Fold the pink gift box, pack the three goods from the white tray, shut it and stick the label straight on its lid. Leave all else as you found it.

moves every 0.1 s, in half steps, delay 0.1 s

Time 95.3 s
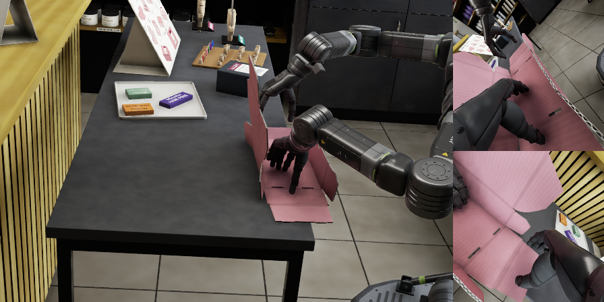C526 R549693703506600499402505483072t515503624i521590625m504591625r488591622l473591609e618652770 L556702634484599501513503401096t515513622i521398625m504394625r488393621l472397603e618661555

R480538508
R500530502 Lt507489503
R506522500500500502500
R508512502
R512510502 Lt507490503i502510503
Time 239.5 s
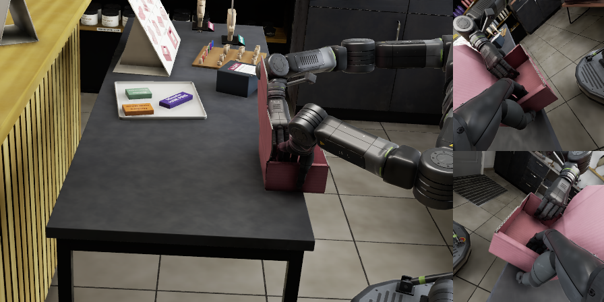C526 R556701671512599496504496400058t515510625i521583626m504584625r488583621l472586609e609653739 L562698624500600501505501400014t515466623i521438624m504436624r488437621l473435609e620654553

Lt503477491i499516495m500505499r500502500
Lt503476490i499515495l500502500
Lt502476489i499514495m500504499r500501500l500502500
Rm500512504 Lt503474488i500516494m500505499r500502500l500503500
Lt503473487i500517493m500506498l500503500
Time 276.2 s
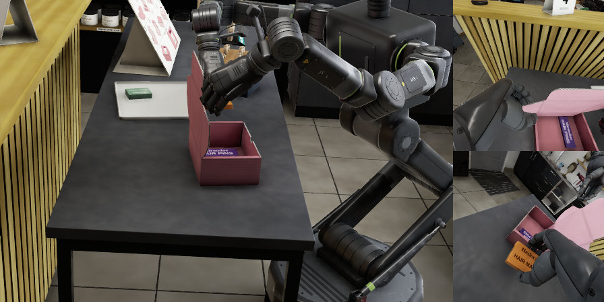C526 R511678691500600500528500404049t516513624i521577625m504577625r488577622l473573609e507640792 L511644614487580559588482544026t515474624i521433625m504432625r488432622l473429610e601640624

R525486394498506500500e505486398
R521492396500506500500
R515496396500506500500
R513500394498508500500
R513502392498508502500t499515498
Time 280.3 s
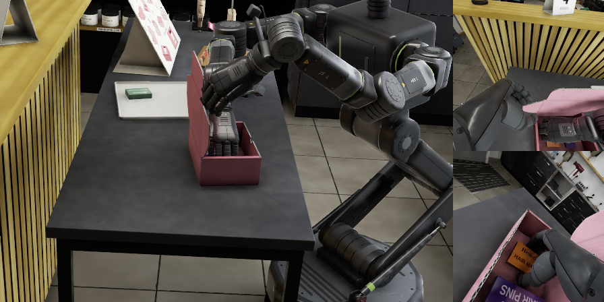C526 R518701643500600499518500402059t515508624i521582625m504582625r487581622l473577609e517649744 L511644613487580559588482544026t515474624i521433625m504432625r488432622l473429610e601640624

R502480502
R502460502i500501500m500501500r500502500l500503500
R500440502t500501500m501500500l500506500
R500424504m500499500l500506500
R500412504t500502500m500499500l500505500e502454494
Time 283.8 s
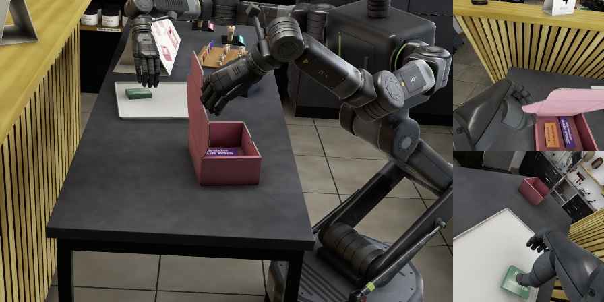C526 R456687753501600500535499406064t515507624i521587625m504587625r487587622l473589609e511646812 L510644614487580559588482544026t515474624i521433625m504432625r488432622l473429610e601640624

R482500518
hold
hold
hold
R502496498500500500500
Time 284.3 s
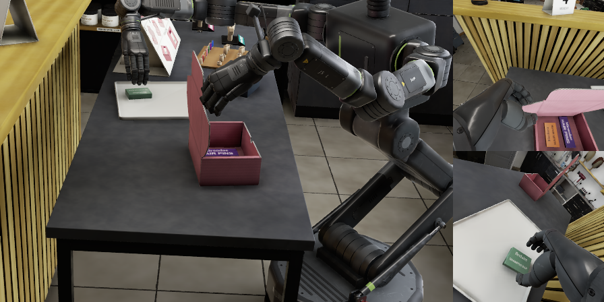C526 R450688759500600500536500407064t515507624i521587625m504587625r487587622l473589609e509645807 L511644614487580559588482544026t515474624i521433625m504432625r488432622l473429610e601640624

R502500498
R504518496
R506540494
R506548494
R504542496
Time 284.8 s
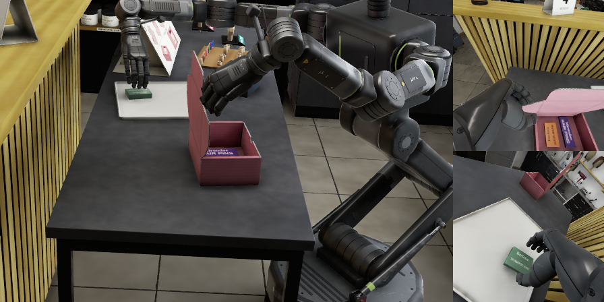C526 R450693758500600500536500407064t515507624i521587625m504587625r487587622l473589609e509647806 L510644614487580559588482544026t515474624i521433625m504432625r488432622l473429610e601640624

R504532498
R504522500
R504510500
hold
hold
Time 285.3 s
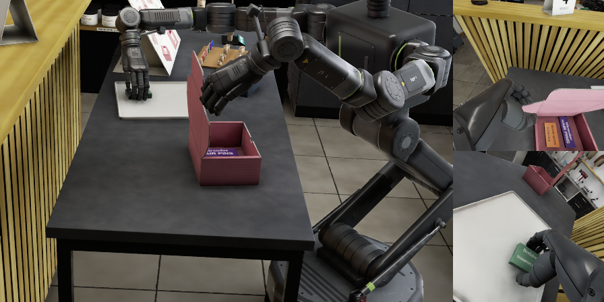C526 R450701758500600500536500407064t515507624i521587625m504586625r487587622l473589609e510650806 L510644614487580559588482544026t515474624i521433625m504432625r488432622l473429610e601640624

Rt500502500i500498500m500498500r500498500
Rt500505500i500495500m500495500r500495500l500497500
hold
Rt500505500i500495500m500495500r500495500l500497500
Rt500504500i500495500m500495500r500495500l499497500
Rt500504500i500495500m500495500r500495500l500496500
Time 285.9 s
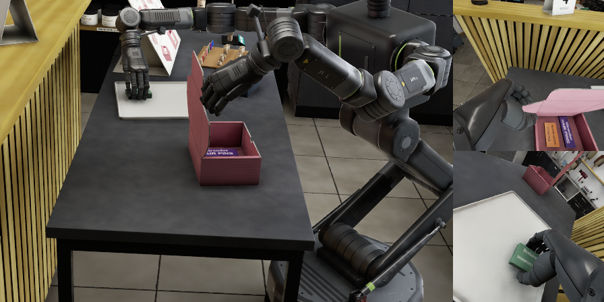C526 R450701758500600500536500407055t515512624i521582625m504581625r487581622l473585609e510650806 L511644614487580559588482544026t515474624i521433625m504432625r488432622l473429610e601640624

Rt500504500i500495500m500495500r500495500
Rt500504500i500495500m500495500r500495500l500497500
Rt500499500i500495500m500501500r500495500l500497500
Ri500495500m500501500r500499500l500496500
Rt500503500i500499500m500499500r500499500l500495500
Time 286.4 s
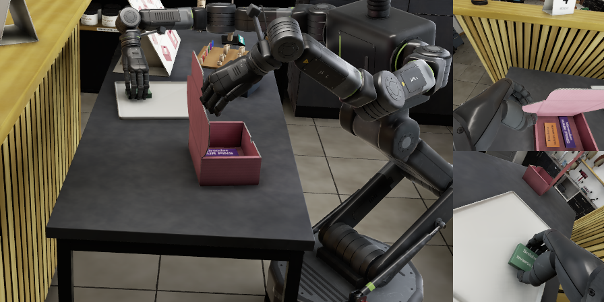C526 R450701758500600500536500407049t515513625i521576626m504577625r487575622l473580610e510650806 L511644614487580559588482544026t515474624i521433625m504432625r488432622l473429610e601640624

Rt500510499i500497499m500497499r500499500l500494500
Rt500516498i500495499m500495499r500498499
Rt500516498i500493499r500497499
R502498500t500516498i499492499m500495499
R502486500l500499500
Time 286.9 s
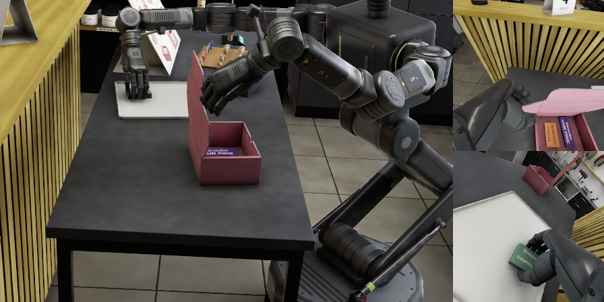C526 R450701758500600500536500407046t516515624i521576625m504576625r487575622l473573609e510650806 L510644614487580559588482544026t515474624i521433625m504432625r488432622l473429610e601640624

R506474496
R528466478500502500500i500492499
R558466455e514488544
R577468437500504500500e516488548
R585468429
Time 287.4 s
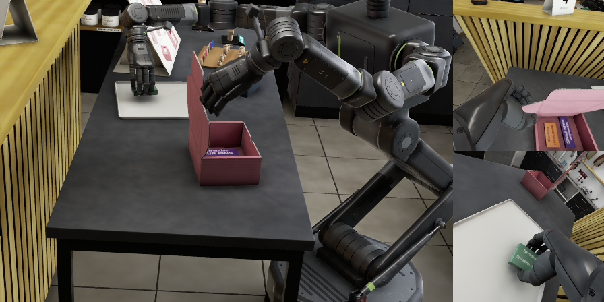C526 R457695752500600501535500406046t516515624i521576625m504576625r487575622l473573609e511649811 L510644614487580559588482544026t515474624i521433625m504432625r488432622l473429610e601640624

R587470425498504500500
R587468423498504500500
R585470423500506500500
R583470421e494488488
R583472417498504500500e490486478
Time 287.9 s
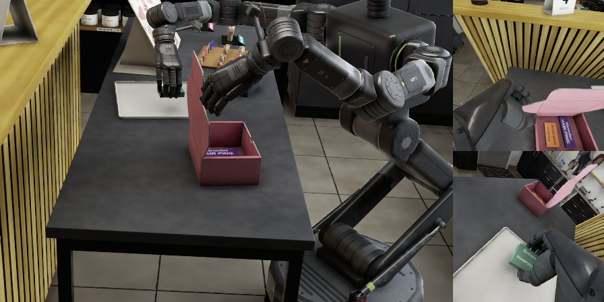C526 R479688733500600501530501405046t516515624i521576625m504576625r487575622l473573609e513647817 L510644614487580559588482544026t515474624i521433625m504432625r488432622l473429610e601640624

R579472415498504500500e486488466
R575474413500504498500e484490456
R573476411500504498500e482488448
R567478407500504500500e479486436
R563478401498504500500e479486424
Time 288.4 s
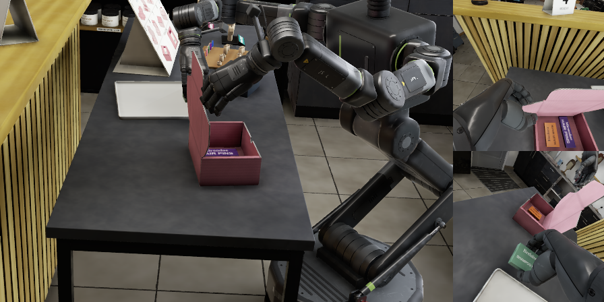C526 R498682711501600500527500404046t516515624i521576625m504576625r487575622l473573609e510644809 L510644614487580559588482544026t515474624i521433625m504432625r488432622l473429610e601640624

R557478397498504500500t499515498
R549480398500504500500
R543482394500504500500
R535486392498504500500e499484396
R529488390498504502500
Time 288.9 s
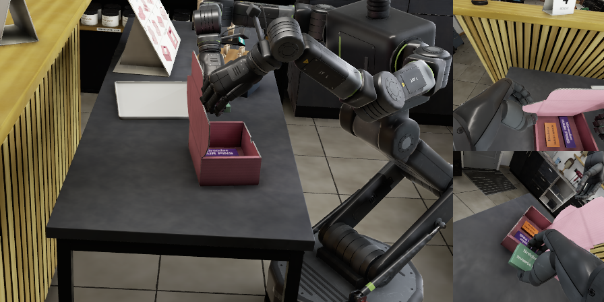C526 R511678684501600501524500403046t515515624i521576625m504576625r487575622l473573609e506640787 L511644614487580559588482544026t515474624i521433625m504432625r488432622l473429610e601640624

R525490390498506502500
R523496388
R517498386500504500500
R515502388500504500500e539496384
R515504392498504502500e547496392
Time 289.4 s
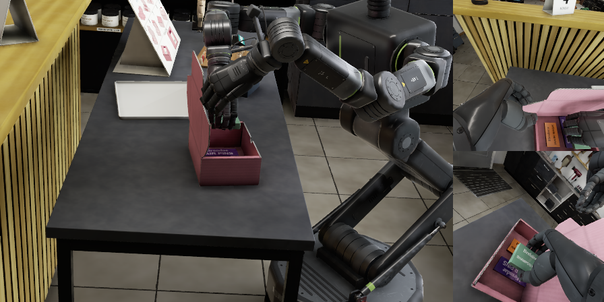C526 R517677655501600501520501402046t515515624i521576625m504576625r487575622l473573609e511638758 L511644613487580559588482544026t515474624i521433625m504432625r488432622l473429610e601640624

R511504430
R506500474498502500500
hold
hold
hold
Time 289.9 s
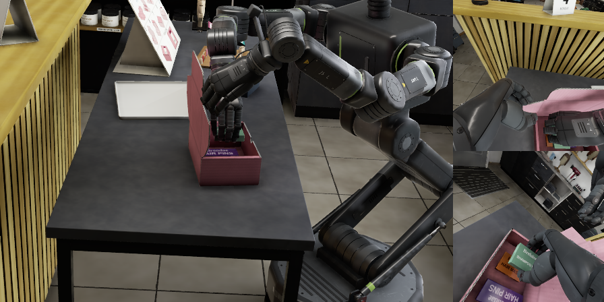C526 R519678643501600500518500402046t515515624i521576625m504576625r487575622l473573609e517637743 L511644614487580559588482544026t515474624i521433625m504432625r488432622l473429610e601640624

hold
R500524500
R500552498
R502578500
R502582502
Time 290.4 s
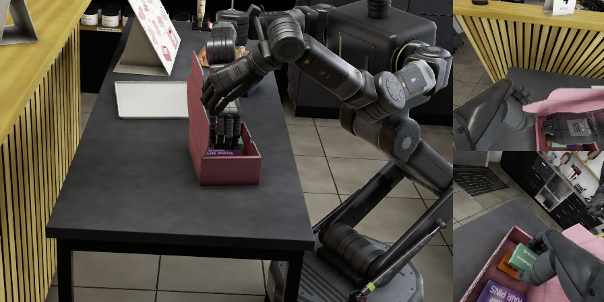C526 R519685642501600500518500402046t515515624i521576625m504576625r487575622l473573609e517640743 L511644613487580559588482544026t515474624i521433625m504432625r488432622l473429610e601640624

R502566504
R500540504e502518498
R500514504
hold
hold
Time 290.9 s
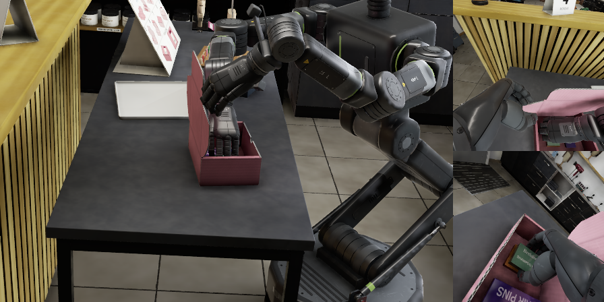C526 R519697642501600500518500402046t515515624i521576625m504576625r487575622l473573609e517647743 L511644613487580559588482544026t515474624i521433625m504432625r488432622l473429610e601640624

R500500502
hold
Rt499508499i500496500m500498500r500499500
Rt500501500i500500501m500500501r500500501
Rt500499500i500501500m500501500r500501500l500501500
Rt500498500i500502500m500502500r500502500l500502500
Rt500498500i500502499m500502499r500503499l500503500
Rt500497500i500503500m500503500r500503500l500504500
R502498504t500497500i500503500m500503500r500503500
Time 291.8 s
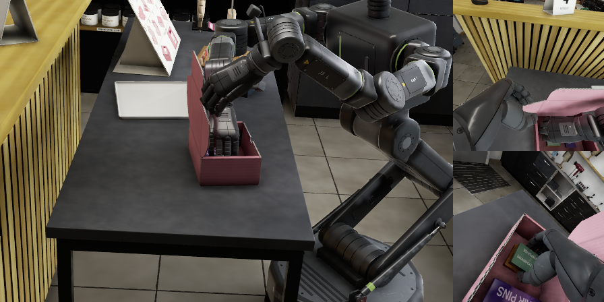C526 R519698642501600500518500402051t515512624i521578626m504578625r487577622l473574610e518647743 L511644613487580559588482544026t515474624i521433625m504432625r488432622l473429610e601640624

hold
R502492502t500501500r500503500l500505500
R500482502i500501500m500501500l500507500
R500466502
R500452504
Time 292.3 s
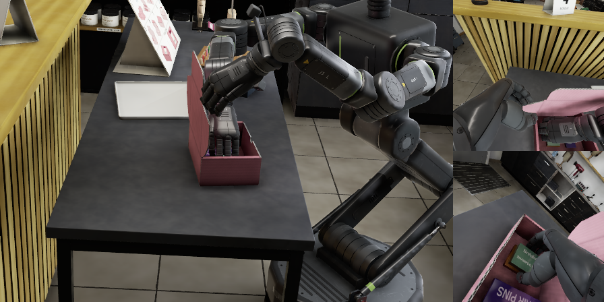C526 R519697642501600500518500402055t515511625i521581626m504581625r487581622l473581610e517647743 L511644613487580559588482544026t515474624i521433625m504432625r488432622l473429610e601640624

R502436502t500501500
R502424502
R500434502
R500464504
hold
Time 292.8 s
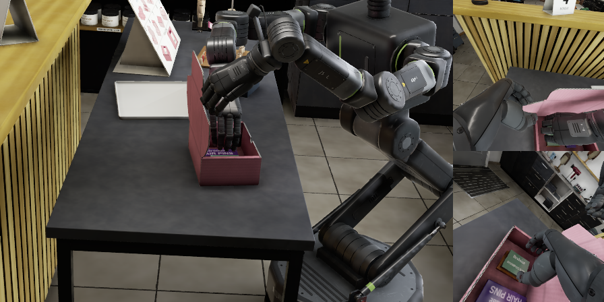C526 R519682642501600500518500402054t515512625i521581626m504581625r487582622l473584610e518640743 L511644613487580559588482544026t515474624i521433625m504432625r488432622l473429610e601640624

hold
hold
R506476530500510494500t500503500i500497500m500497500r501497500l499499500 L506500508500492500500
R511456560498522488500t500509500i500492500m500492500r501491500l499493500e469472564 L510504510500482500500
R507440582498530484500t500512500i500488500m500488500r500488500l500490500e463466588 L512506512500476498500
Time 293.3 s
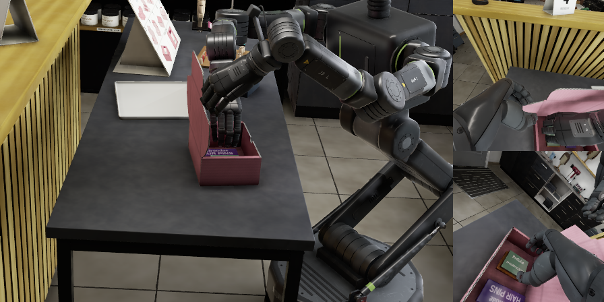C526 R519680644502600500516500401054t515512625i521581626m504581625r487582622l473584610e517639745 L511644614486580559587482545026t515474624i521433625m504432625r488432622l473429610e601641623

R505438588498530480500t500511500i500489500m500489500r500489500l500490500e469470590 L510504516502476498500
R501436588498530480500t500503500i500498500m500499500r500494500l500493500e477472590 L508506514502476498500
R495436588498532480500t500507499i500496499m501498500r500497500l500495500e483472590 L508506510502478498500
R485436590500532478500t500502500i500498500m500498500l500498500e489474588
R475438588500532478500t500503499i500496499m500497500l500499500 L504500504500496500500
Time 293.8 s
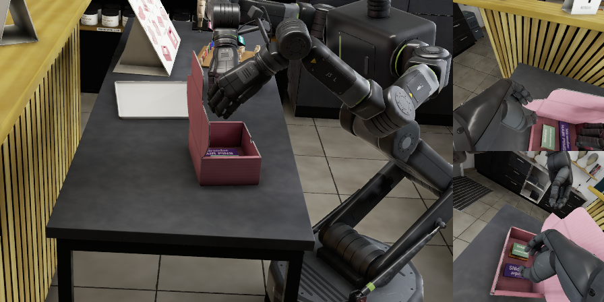C526 R520664665517598495489497401031t515524624i521570626m504571625r488568622l472571610e509630769 L513646616475579556575480563026t515474624i521433625m504432625r488432622l473429610e607648620

R461440582498532480500t499500500i500499500
R447446578500532480500
R431452567500532480500
R417458557498532480500
R406472543498532480500
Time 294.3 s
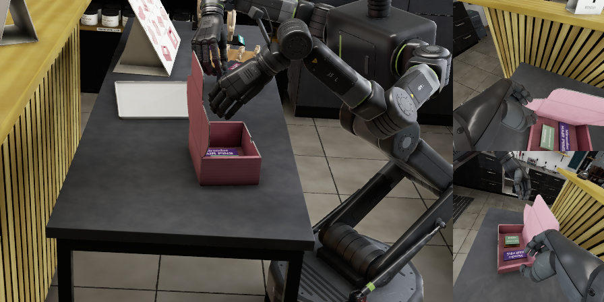C526 R509650685532594487461501408026t515526624i521567625m504568625r487568622l472570610e508627789 L513647616474579555574480564026t515474624i521433625m504432625r488432622l473429610e608648619

R400480531498532480500e500496506
R396488521500532480500
R396494513500532480500
R396500505498532480500
R400504501498530482500
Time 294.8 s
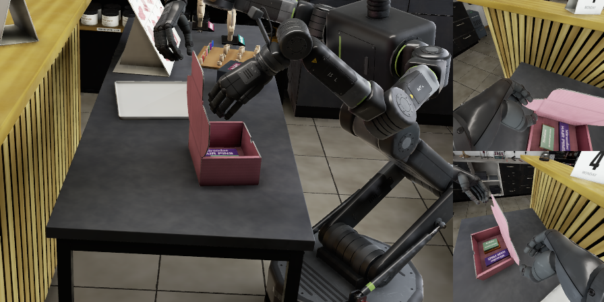C526 R483645691544586475437509423026t515526624i521567625m504568625r487568622l472570610e508627791 L513647616474579555574480564026t515474624i521433625m504432625r488432622l473429610e608648619

R408506499498528484500
R420504497498526486500
R452502496
R484500498500506498500
hold
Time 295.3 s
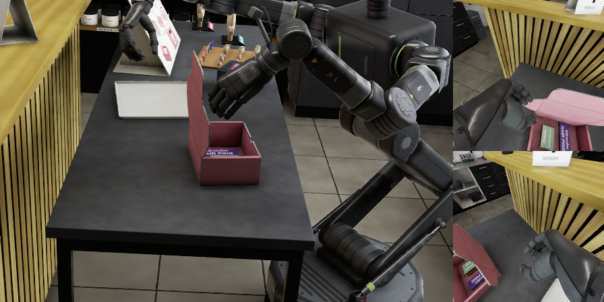C526 R462647690549579463423518438026t515526624i521567625m504568625r487568622l472570610e508628779 L513647616474579555574480564026t515474624i521433625m504432625r488432622l473429610e608648619

hold
hold
B500503498
B499511492
B499522483
